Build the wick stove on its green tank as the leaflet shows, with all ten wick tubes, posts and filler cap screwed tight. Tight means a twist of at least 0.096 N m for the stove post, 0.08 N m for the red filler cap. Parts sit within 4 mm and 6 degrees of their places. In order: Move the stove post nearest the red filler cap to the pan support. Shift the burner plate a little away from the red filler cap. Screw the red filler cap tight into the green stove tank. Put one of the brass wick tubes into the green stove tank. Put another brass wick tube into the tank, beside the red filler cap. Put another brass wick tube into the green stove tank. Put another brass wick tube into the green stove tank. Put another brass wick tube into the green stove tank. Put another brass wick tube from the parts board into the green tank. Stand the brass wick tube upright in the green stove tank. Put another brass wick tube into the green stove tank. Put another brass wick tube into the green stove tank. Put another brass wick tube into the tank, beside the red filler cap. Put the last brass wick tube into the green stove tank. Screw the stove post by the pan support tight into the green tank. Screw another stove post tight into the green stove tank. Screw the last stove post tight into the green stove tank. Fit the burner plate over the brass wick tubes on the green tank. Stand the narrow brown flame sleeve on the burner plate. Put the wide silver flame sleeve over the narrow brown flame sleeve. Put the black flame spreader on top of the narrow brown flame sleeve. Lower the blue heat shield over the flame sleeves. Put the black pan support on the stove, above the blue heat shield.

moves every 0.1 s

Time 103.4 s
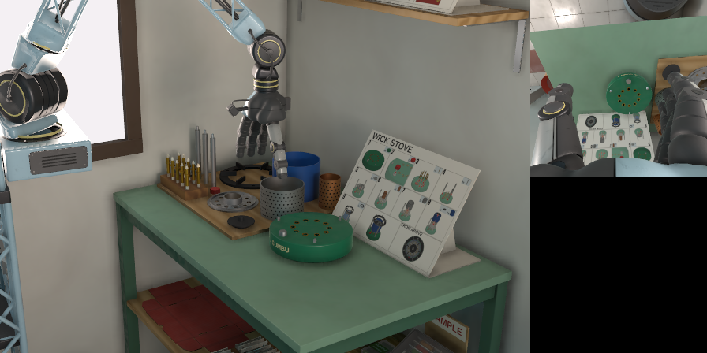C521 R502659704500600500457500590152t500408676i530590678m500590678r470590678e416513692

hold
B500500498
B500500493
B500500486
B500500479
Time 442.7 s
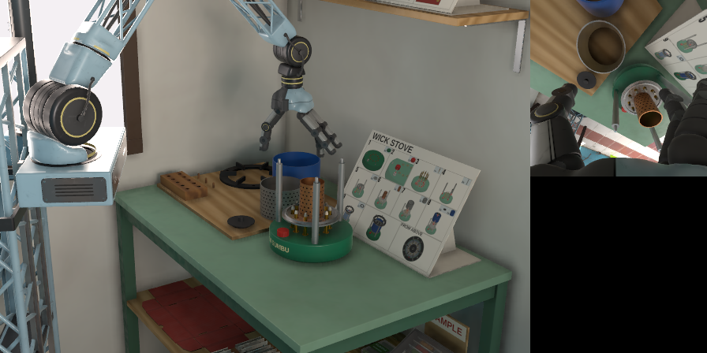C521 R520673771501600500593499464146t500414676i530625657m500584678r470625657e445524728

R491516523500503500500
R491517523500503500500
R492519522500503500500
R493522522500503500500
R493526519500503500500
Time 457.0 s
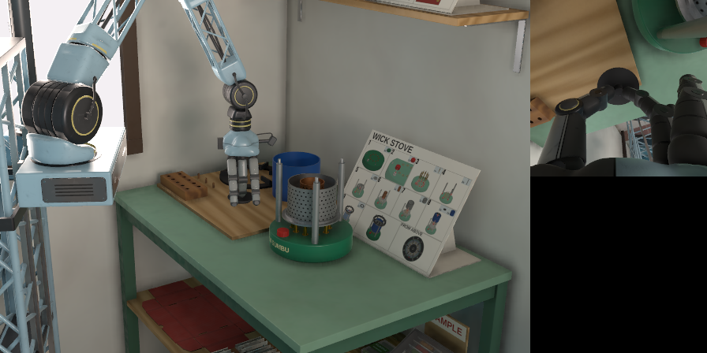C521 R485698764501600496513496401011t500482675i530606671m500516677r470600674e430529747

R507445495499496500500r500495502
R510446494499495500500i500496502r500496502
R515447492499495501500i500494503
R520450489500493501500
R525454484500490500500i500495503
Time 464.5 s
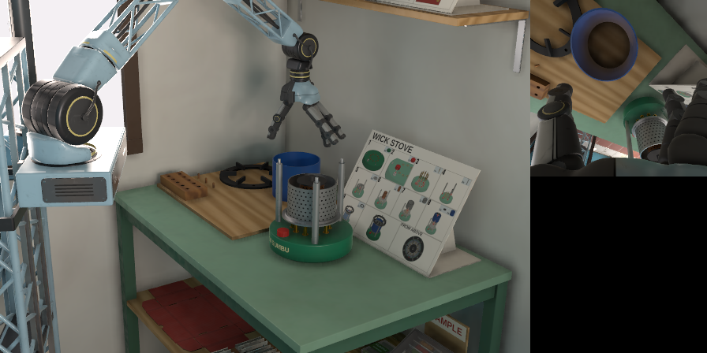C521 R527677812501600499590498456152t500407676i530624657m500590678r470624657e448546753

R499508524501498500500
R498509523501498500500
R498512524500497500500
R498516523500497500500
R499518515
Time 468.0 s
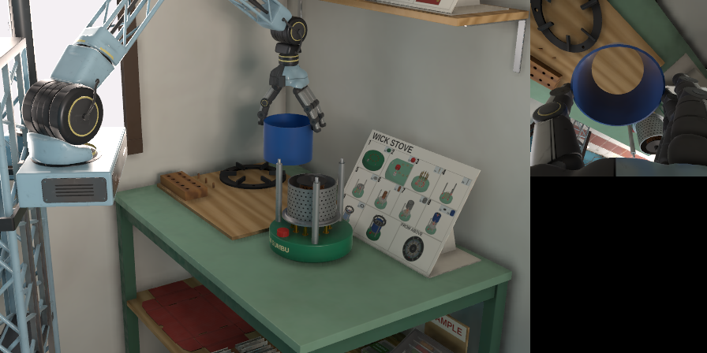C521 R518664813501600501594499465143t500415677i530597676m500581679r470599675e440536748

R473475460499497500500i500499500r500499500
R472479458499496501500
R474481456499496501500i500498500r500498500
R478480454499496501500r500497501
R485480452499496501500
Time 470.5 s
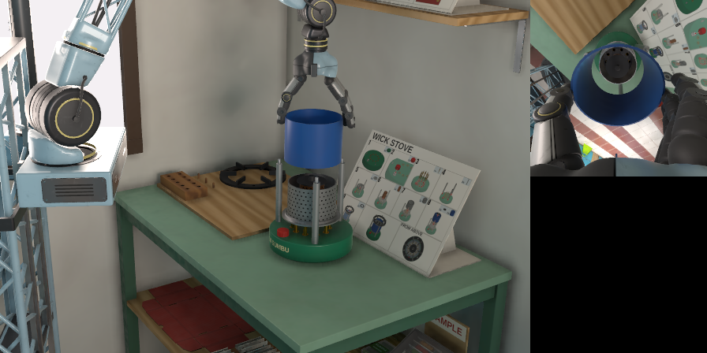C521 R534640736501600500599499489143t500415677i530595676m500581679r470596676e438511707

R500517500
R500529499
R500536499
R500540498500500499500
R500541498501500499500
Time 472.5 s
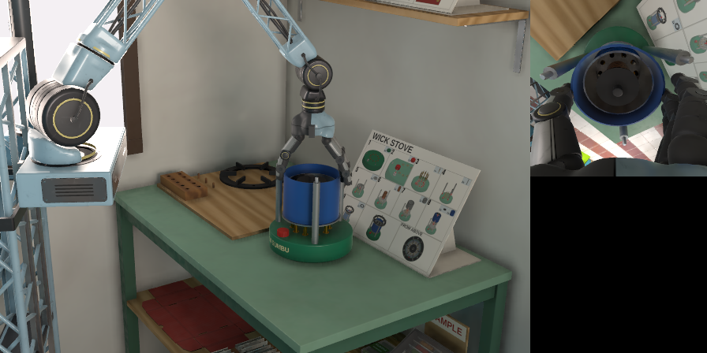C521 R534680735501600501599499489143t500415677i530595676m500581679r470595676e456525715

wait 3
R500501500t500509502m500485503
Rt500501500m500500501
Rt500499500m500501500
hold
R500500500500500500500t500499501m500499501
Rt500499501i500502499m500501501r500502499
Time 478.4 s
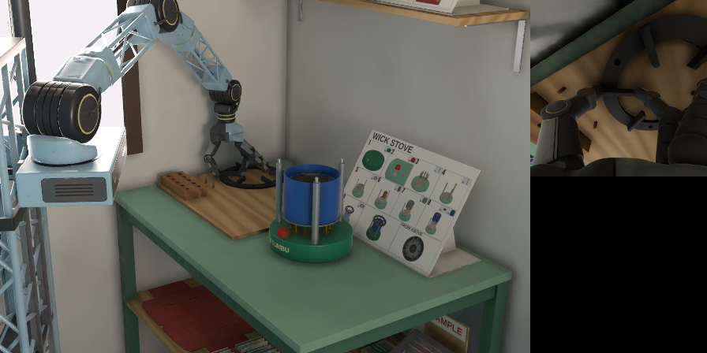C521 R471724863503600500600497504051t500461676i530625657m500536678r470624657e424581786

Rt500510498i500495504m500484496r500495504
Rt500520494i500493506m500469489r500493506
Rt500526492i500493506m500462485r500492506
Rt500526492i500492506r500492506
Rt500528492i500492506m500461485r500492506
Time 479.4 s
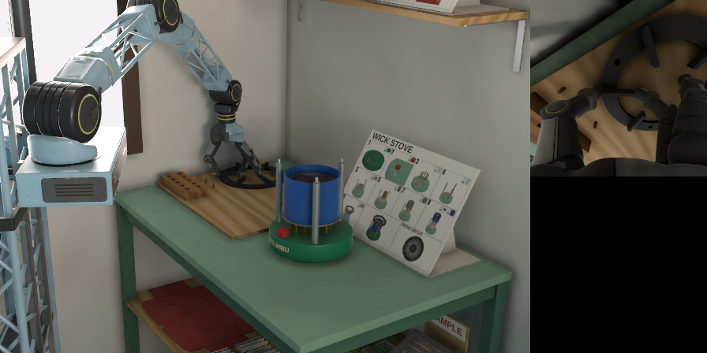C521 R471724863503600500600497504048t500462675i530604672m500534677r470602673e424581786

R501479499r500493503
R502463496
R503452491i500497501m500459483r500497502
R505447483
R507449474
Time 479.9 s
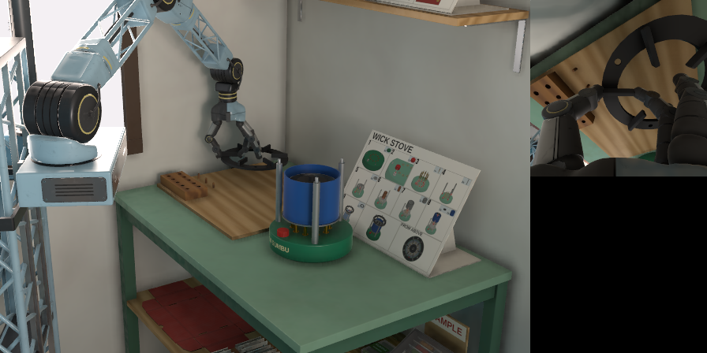C521 R473703858503600501600497504048t500463675i530597675m500535678r470595676e423566779

R511455466i500497501m500458483r500499500
R513461460500500498500
R514467455
R514472453
R516475451499500499500
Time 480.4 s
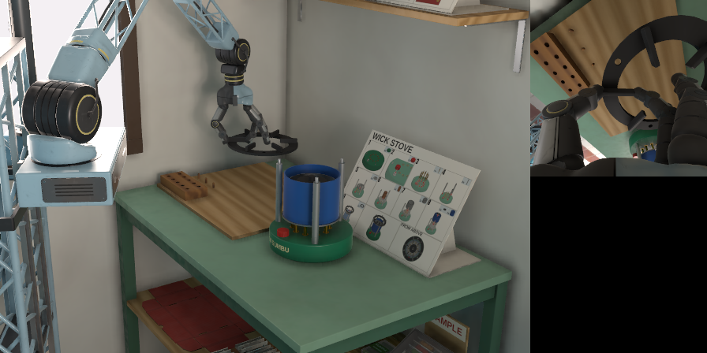C521 R480685835504600501600496504048t500463675i530595676m500535678r470594676e424543764

R516477450499499498500
R515477450
R515477450499500498500
R516477450
R515477451e496477472
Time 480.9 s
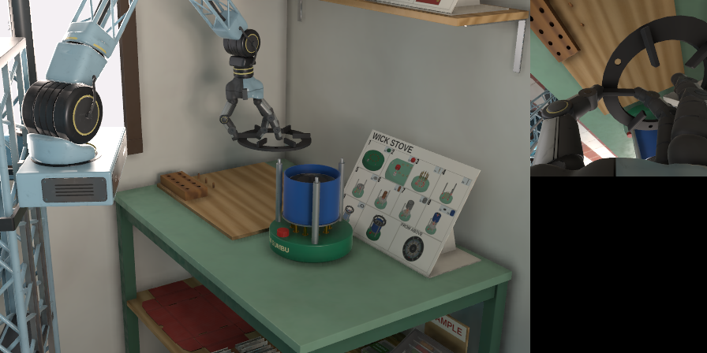C521 R488674811505600501600495505048t500463675i530595676m500535678r470595676e426527747

R516477450
R515478450499500498500
R516478450
R515477450
R516477450499500498500
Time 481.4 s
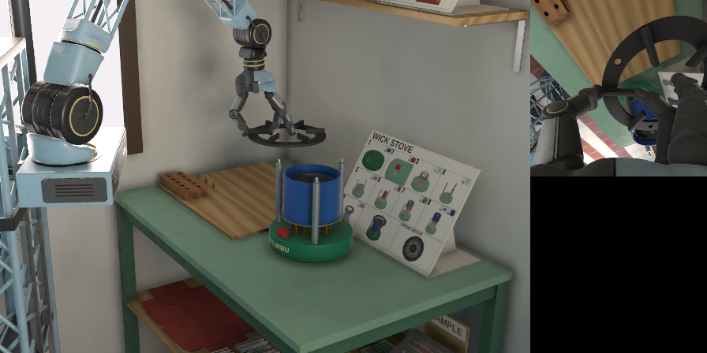C521 R497663784506600501600494505048t500463675i530595676m500535678r470595676e425515730

R516477450
R515477451
R515478451500500498500
R516480450
R516482450
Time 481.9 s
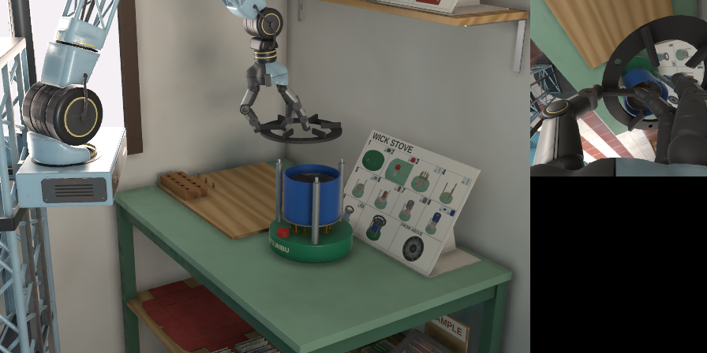C521 R506650754508600501600492505048t500463675i530595676m500535678r470595676e423507712

R515488452
R514497456499500498500
R511510464
R508519475
R505522486
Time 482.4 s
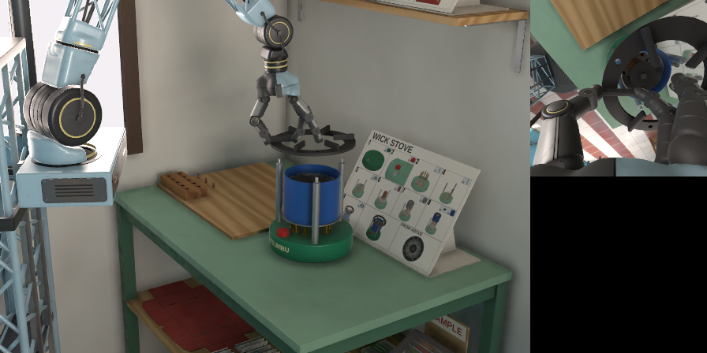C521 R513655735508600501600492505048t500463675i530595676m500535678r470595676e427506705

R502519494
R500509498
hold
R500498500
R500499500500500498500
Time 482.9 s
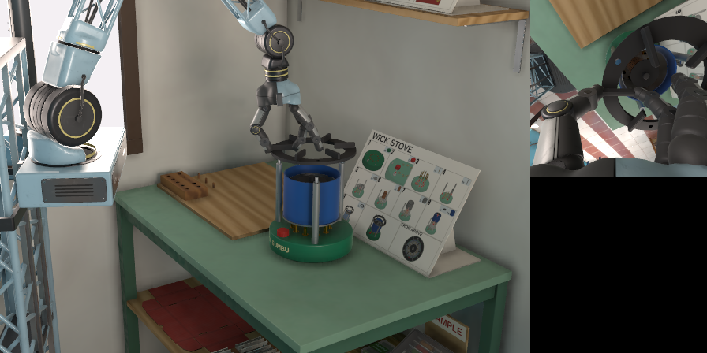C521 R513659734509600500599491505048t500463675i530595676m500535678r470595676e430508707

hold
R499498500500500498500
hold
R500499500
R500504500501500499500
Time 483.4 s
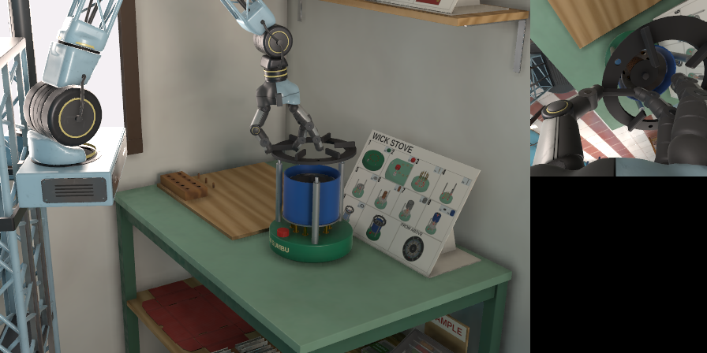C521 R513659735510600500599490505048t500463675i530595676m500535678r470595676e429507707

R500508499502500500500
R499511499
R500511499501500500500
R500510500501500500500
R500509499501500500500
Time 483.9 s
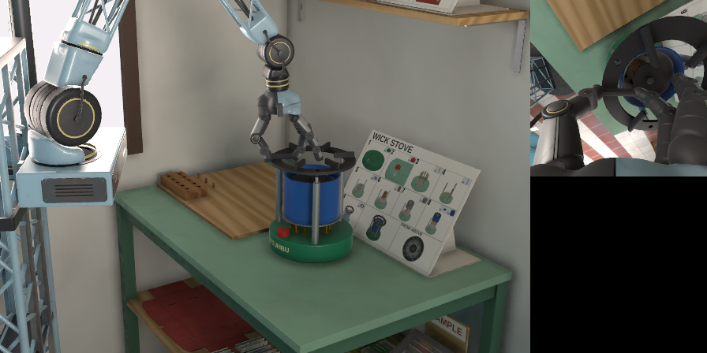C521 R513665735507600502600493505048t500463675i530595676m500535678r470595676e434510708

R500508499501500500500
R500507499e505503505
R500508500e505504506
R499508500e505504504
R500504500e502503502
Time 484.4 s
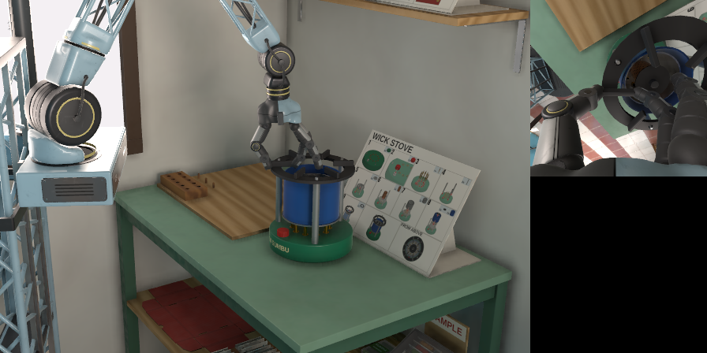C521 R513670734506600503600494505048t500463675i530595676m500535678r470595676e438512710

R500500499
hold
hold
R500500500500500500500t500519495m500467488
R500501500t500507499m500488498
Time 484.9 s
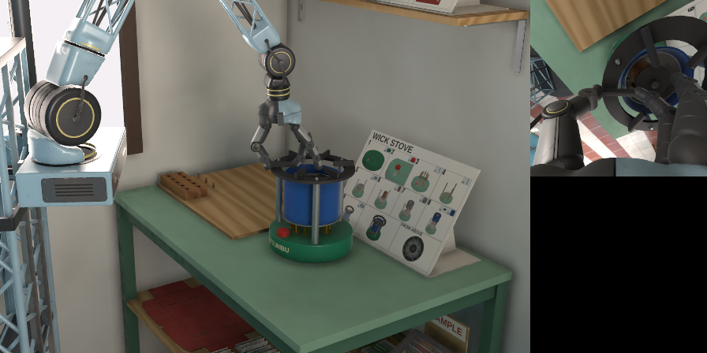C521 R513671734506600503600494505048t500463675i530595676m500535678r470595676e438512710

Rt500499500m500500501
Rm500501500
Rt500499500
Rm500500499
Rt500497500m500502500
Rt500493500i500510495m500507499r500510495
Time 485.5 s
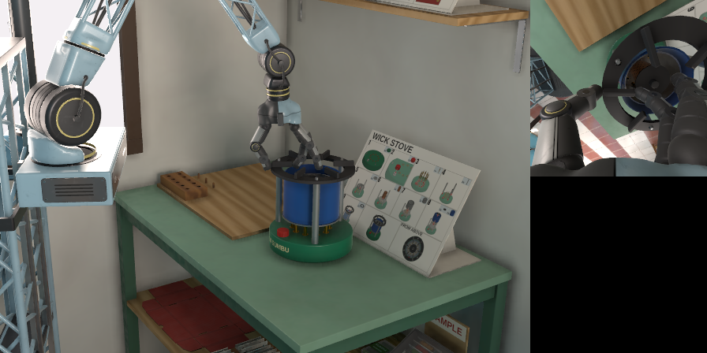C521 R513671734506600503600493505055t500460675i530595676m500538678r470595676e438512710

Rt500491500i500517491m500508499r500519489
R500498500t500494501i500517490m500504500r500520488
R499490500t500498500i500516489r500518488
R499480500i500514490r500512491
R498468499t500501500i500510492r500508494
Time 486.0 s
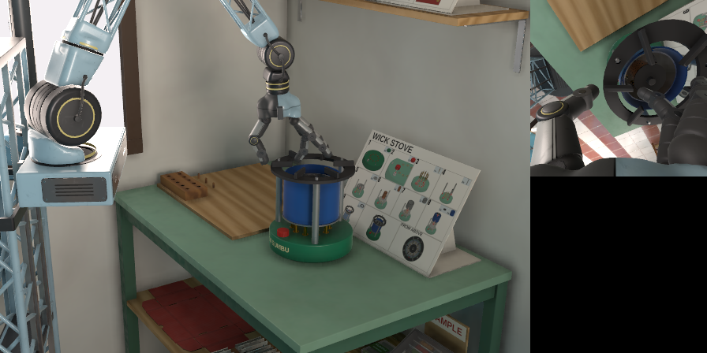C521 R513665734507600503600493505067t500454676i530621660m500544678r470621660e435510709

R496460498t500498500i500506495m500502500r500504496
R488458494t500495500m500506500r500502498
R479461491t500491500m500509500
R471468488t500489500m500511500r500503497
R468477486t500488500m500511500r500503497
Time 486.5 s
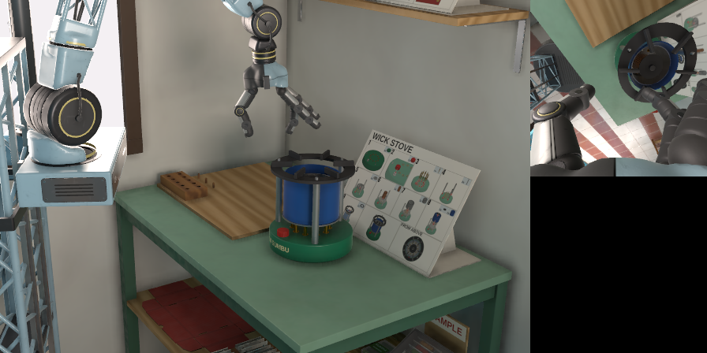C521 R502645730507600504600493505086t500445676i530625657m500554678r470620661e418501696

R475493489t500491500m500508500
R485506493t500494500r500503497
R494508497r500503497
Rr500503497
Rr500503497
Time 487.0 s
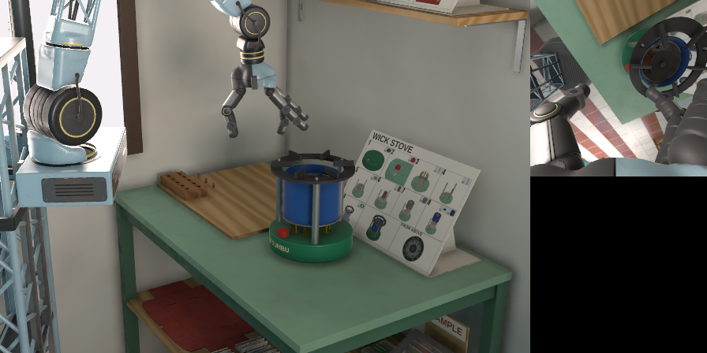C521 R497645727507600503600493505099t500438676i530625657m500560678r470618663e412499692

R500500500r500503497
hold
hold
hold
Rr500506495
hold
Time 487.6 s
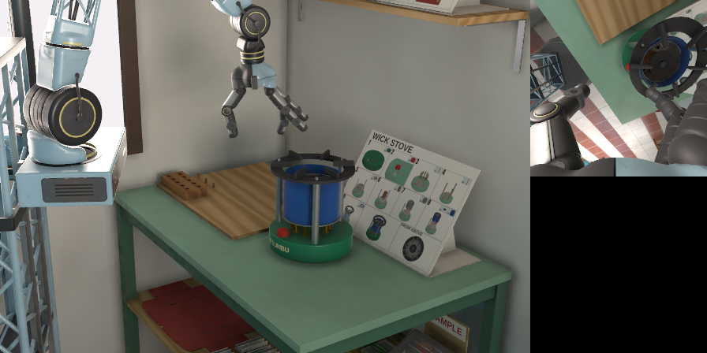C521 R497645727507600503600493505099t500438676i530625657m500560678r470617664e412499692

hold
Rr500505496
Rr500505496
Rr500505496
Rr500504496
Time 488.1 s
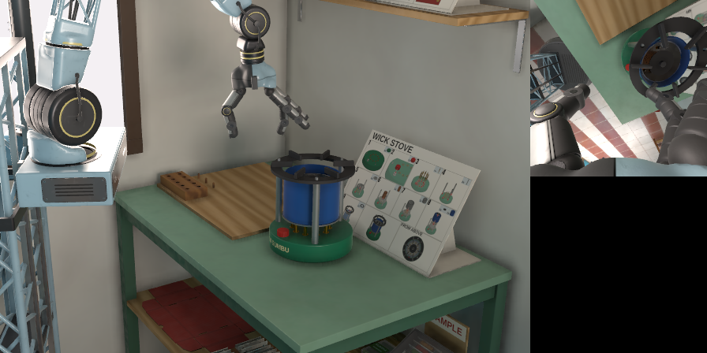C521 R497645727507600503600493505099t500438676i530625657m500560678r470622659e412499692

hold
hold
hold
hold
hold
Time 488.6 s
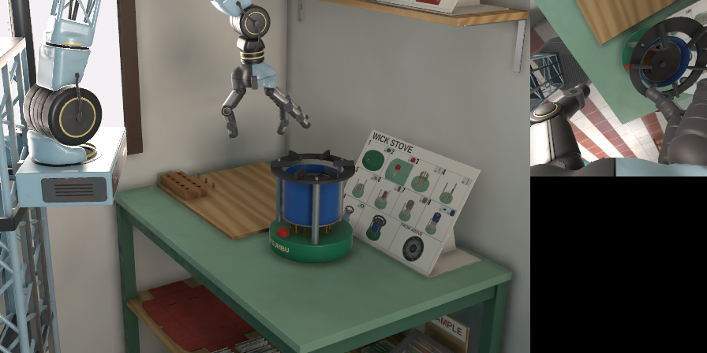C521 R497645727507600503600493505099t500438676i530625657m500560678r470624657e412499692

done
